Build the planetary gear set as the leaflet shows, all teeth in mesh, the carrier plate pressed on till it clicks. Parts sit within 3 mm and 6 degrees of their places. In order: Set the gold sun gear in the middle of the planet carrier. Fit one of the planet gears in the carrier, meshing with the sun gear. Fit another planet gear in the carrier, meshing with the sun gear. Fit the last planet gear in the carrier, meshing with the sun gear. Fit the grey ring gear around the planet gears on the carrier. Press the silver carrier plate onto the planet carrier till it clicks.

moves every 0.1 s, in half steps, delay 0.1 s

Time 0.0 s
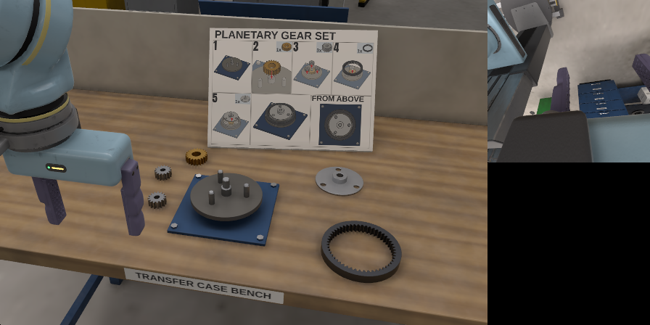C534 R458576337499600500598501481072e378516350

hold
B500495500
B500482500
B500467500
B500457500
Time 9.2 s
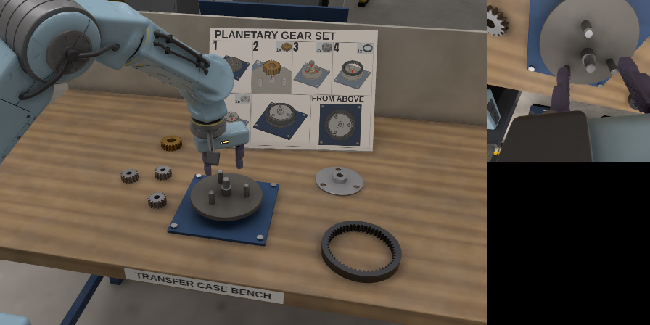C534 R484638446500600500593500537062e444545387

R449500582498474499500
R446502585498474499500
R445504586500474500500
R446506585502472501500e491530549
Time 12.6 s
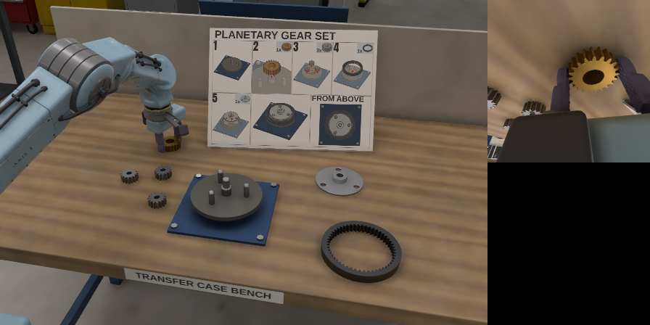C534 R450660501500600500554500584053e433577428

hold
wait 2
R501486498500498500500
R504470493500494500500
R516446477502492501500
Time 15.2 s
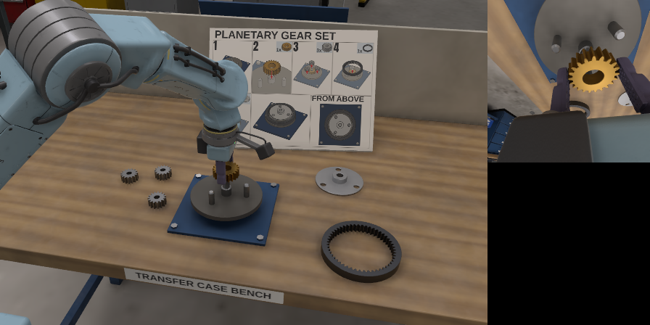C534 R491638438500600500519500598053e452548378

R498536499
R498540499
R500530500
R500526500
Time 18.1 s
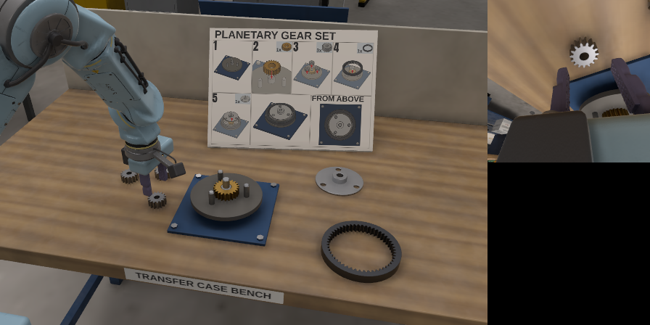C534 R452650443500600500541500591048e438540388

hold
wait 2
R501498498
hold
hold
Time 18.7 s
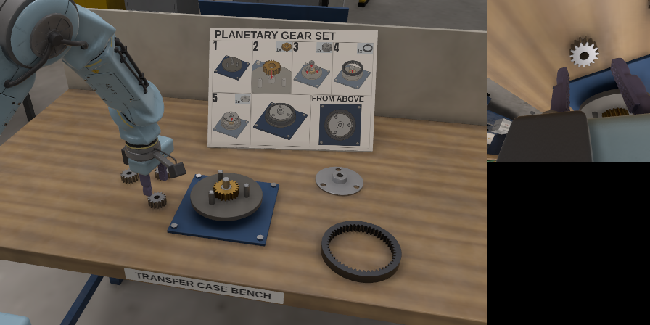C534 R453650443500600500541500591048e438540388

hold
R499518502
R499534502
R499540502
R500534500
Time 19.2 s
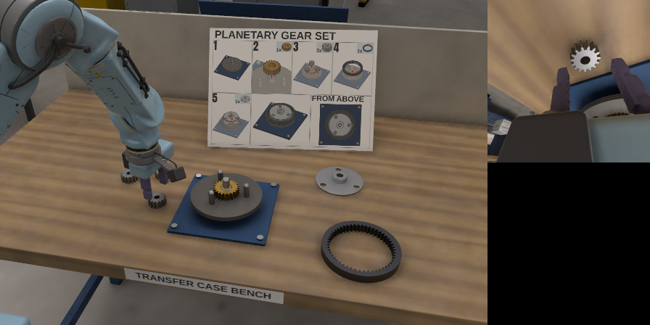C534 R452653443500600500541500591048e439542389

R500526500
R500518500
R500510500
hold
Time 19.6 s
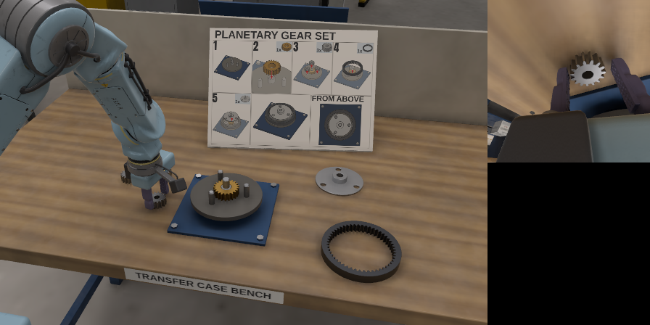C534 R452659443500600500541500591048e441545392

hold
R500500500500500500482
hold
hold
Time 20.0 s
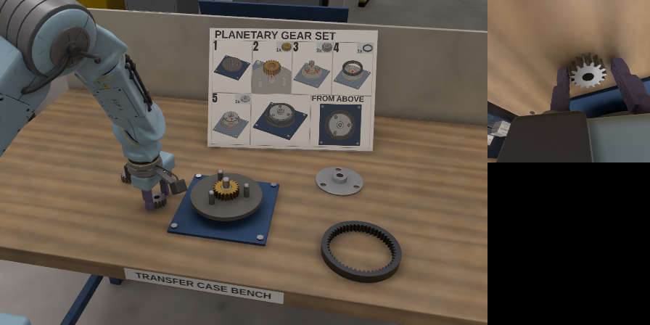C534 R452660443500600500541500591044e441546393

hold
hold
hold
R501498498
R501484498
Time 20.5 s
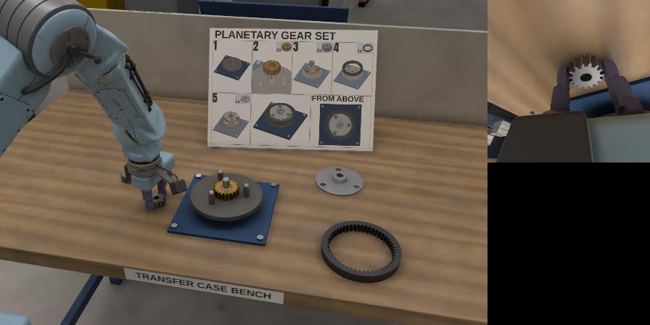C534 R452660443500600500541500591038e441545392

R504466500500498500500
R516442499500494500500
R531424496500490500500
R556424492500488500500
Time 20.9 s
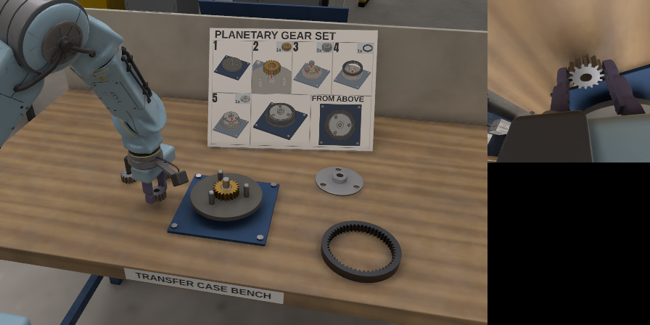C534 R455650443500600500538500593038e439541386

R576436492500488500500
R590460490500490500500
R600476488500490500500
R602490489500488500500
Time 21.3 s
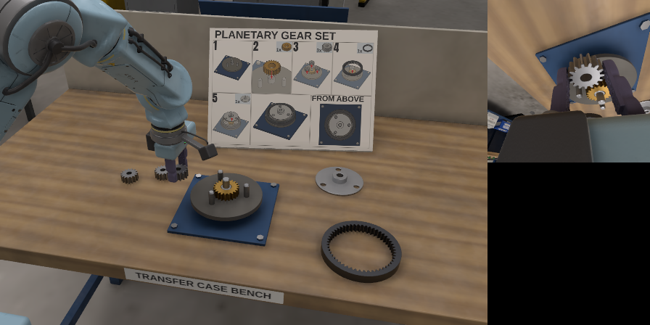C534 R469639441500600500531500595038e442540381

R604496490500488500500
R600498488500490500500
R593500489501490498500e545544491
R570500491501492498500
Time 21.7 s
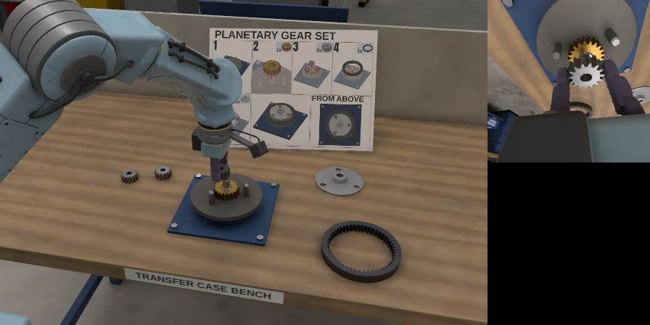C534 R491638439499600500523500597038e452548379

R546500494
R521498499500498500500
hold
hold
